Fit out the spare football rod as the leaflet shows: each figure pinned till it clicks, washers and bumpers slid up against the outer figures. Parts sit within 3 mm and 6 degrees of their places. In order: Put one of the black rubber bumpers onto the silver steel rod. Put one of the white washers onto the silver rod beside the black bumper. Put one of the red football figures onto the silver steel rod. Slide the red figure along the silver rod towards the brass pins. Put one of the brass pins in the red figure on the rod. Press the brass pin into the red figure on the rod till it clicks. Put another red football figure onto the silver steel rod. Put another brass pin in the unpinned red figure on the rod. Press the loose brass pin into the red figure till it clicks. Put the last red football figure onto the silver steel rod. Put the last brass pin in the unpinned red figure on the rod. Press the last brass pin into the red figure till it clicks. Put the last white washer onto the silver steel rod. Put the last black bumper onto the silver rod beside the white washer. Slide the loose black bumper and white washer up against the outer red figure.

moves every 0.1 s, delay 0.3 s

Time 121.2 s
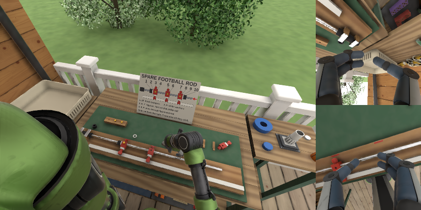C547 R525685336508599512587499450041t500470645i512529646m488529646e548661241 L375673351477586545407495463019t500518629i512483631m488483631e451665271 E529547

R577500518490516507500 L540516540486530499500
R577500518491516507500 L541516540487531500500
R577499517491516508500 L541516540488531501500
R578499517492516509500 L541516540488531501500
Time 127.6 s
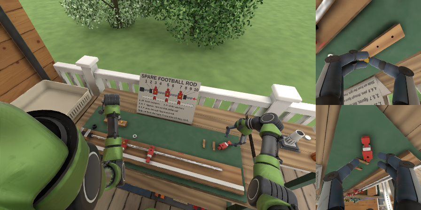C547 R606692353469594485541499409041t500470645i512529646m488529646e587637271 L433690389500600498447501585001t500510628i512492629m488492630e452661293 E529547

L557501449
L557501449
L557501449499499500500
L557501449500499500500
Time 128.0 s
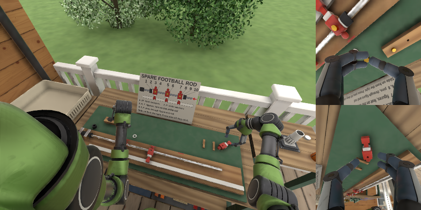C546 R607686356469594485542499409041t500470645i512529646m488529646e589630274 L453682374500600497446503584000t500510628i512492629m488492630e459658281 E529547

L556502449501498500500
L554503450502498500500
L551505453502498500500
L541505462502498499500
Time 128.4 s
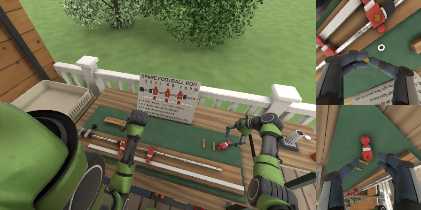C546 R607686356469594485542499409041t500470645i512529646m488529646e589630274 L472682358499600497445502583000t500510628i512492629m488492630e458659268 E529547

L530506472
L517504483
L508503492
hold
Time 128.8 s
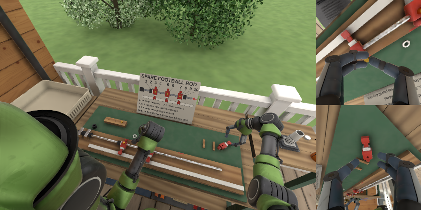C546 R607686357469594485542499409041t500470645i512529646m488529646e589630274 L487684345499600500443500582000t500510628i512492629m488492630e455658262 E529547

L501501499
hold
hold
L500502499
L500504500
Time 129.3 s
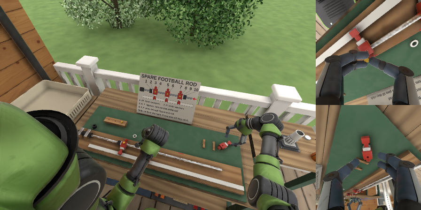C546 R607686357469594485542500409041t500470645i512529646m488529646e589630274 L489684343500600500443500582000t500510628i512492629m488492630e454658262 E529547

L500505500
L500506500
L500507500
L500508499
L500508499
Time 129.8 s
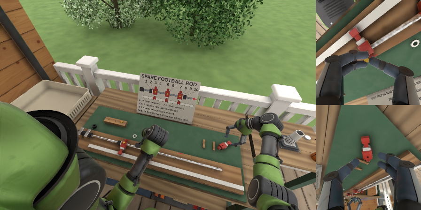C546 R607686357469594485542500409041t500470645i512529646m488529646e589630274 L490685343500600500443500582000t500510628i512492629m488492630e454658262 E529547

L499508499
L499508499
L499508499
L500507499
